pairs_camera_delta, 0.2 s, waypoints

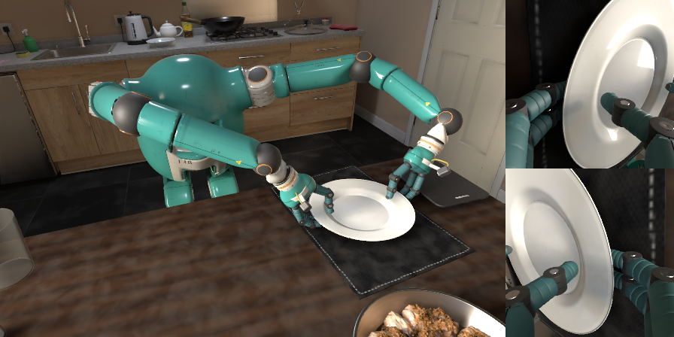R 180 118 836, 65 59 48, -73 66 17, 25, tips 0 -21 145, 12 21 147, -12 22 147. L 388 75 887, -51 85 16, -75 -35 -56, 26, tips 0 20 145, 12 -23 147, -12 -23 147. Camera 560, -5 -86 -50

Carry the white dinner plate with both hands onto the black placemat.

R: position x=-4 y=+0 z=-2 grip=+1 thumb thumb_x=+0 thumb_y=-1 thumb_z=+0 index index_x=+0 index_y=+0 index_z=+0 middle middle_x=+0 middle_y=-1 middle_z=+0 | L: position x=+4 y=-2 z=+1 grip=-1 thumb thumb_x=+0 thumb_y=+2 thumb_z=+0 index index_x=+0 index_y=+2 index_z=-1 middle middle_x=+0 middle_y=+2 middle_z=-1
